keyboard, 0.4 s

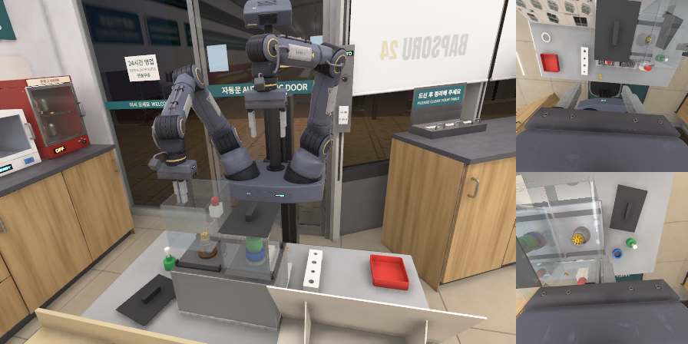R -262 386 790, -1 100 0, -97 -1 26, 4. L 16 201 806, 0 100 0, -96 0 26, 76. Base. Camera 1460, -3 37 93, 100 7 0

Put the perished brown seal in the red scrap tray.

R> a45 r18 w17 x4 L> a68 f56 s17
